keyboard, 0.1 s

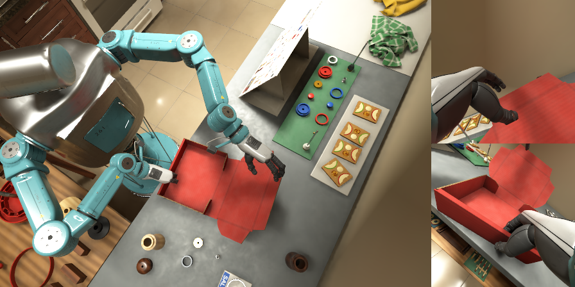R -276 962 235, 5 99 16, 91 3 -42, 4, tips 15 38 124, 21 56 124, 5 58 124. L 79 770 186, 24 84 -49, -83 44 35, 62, tips 15 -9 124, 21 -85 126, 4 -87 125. Base. Camera 984, -9 93 35, 100 10 0

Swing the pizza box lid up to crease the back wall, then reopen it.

R> x4 L> d9 f10 s3 j1 x1 thumb 0 2 0
